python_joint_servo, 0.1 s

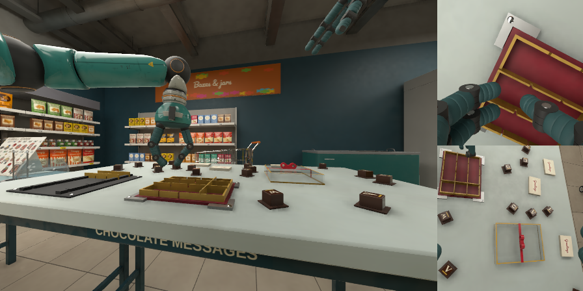R joints 141 59 -66 62 122 -90 32, 595 -89 370, 21 58 -79, 93 13 34, 126, tips 0 -75 146, 12 74 147, -12 74 147. L joints 105 80 -61 106 -80 102 -7, 491 281 71, -4 5 -100, 52 -85 -7, 18, tips 0 18 145, 12 -17 146, -12 -17 146. Torso joints 366. Base. Head 20 0. Camera 177 31 111, 94 35 0, 35 -94 0
right.servo_j([2.465, 1.038, -1.159, 1.074, 2.123, -1.577, 0.562])
right.gripper.move(0.126)
right.move_thumb(0.000, -0.075, 0.146)
right.move_index(0.012, 0.074, 0.147)
right.move_middle(-0.012, 0.074, 0.147)
left.servo_j([1.839, 1.403, -1.057, 1.854, -1.400, 1.773, -0.115])
left.gripper.move(0.018)
left.move_thumb(0.000, 0.018, 0.145)
left.move_index(0.012, -0.017, 0.146)
left.move_middle(-0.012, -0.017, 0.146)
torso.move(0.366)
base.move(0.000, 0.000, 0.000)
head.move(0.354, -0.001)

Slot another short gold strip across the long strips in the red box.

right.servo_j([2.465, 1.038, -1.159, 1.073, 2.122, -1.578, 0.561])
left.servo_j([1.802, 1.559, -1.082, 1.812, -1.373, 1.716, -0.023])
left.gripper.move(0.017)
